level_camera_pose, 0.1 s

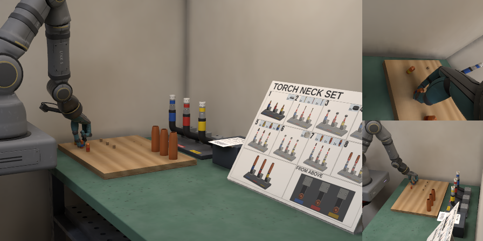R -322 361 1540, 0 100 0, 49 0 87, 3, tips 13 28 105, 13 49 106, 6 37 62. Base. Camera 396, 0 18 98, 100 -1 0
R419590635500600500549500587003t500500500i500500500m500500500 B500500500

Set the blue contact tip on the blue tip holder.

R419590635500600500549500587000t501512496i502489495m500500497
